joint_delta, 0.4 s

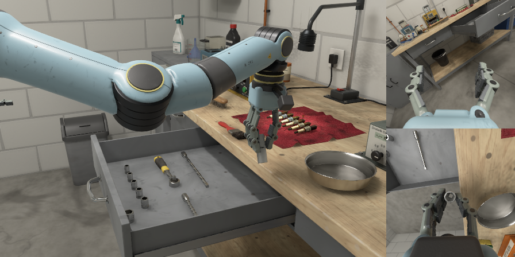R joints 29 64 63 58 -104 -62, 399 -690 226, 0 5 -100, 62 -79 -4, 22. L joints 39 30 26 104 -92 43, 567 351 125, 38 -91 -17, -86 -28 -43, 104. Torso joints 465. Camera -372 -862 557, 86 38 -35, 40 -92 -1

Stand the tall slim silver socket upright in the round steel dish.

R548504450467541624478 L500500501500500500500
